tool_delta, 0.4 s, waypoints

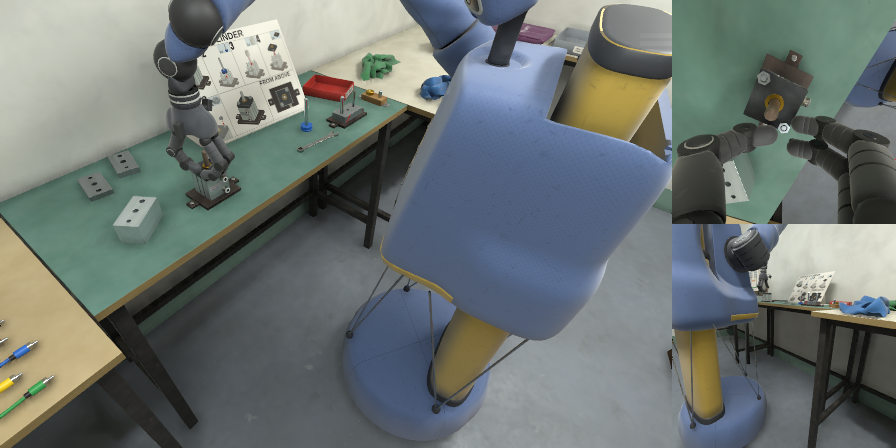R -297 529 716, -1 100 0, 96 0 -29, 13, tips 0 -19 159, 15 18 161, -15 14 159. Base. Camera 1420, 3 69 72, 100 -4 0

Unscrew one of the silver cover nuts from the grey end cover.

R501495502500500587488t500507500i500494500m500497501 B500500500
